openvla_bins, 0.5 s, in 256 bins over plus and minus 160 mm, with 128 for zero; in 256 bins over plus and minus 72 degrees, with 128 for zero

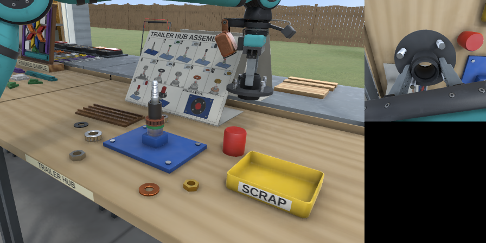R 194 -121 788, -3 93 36, -34 32 -88, 56. Base. Camera 325, 3 -93 -36

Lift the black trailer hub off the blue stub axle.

168 181 169 129 123 126 106 128 128 128
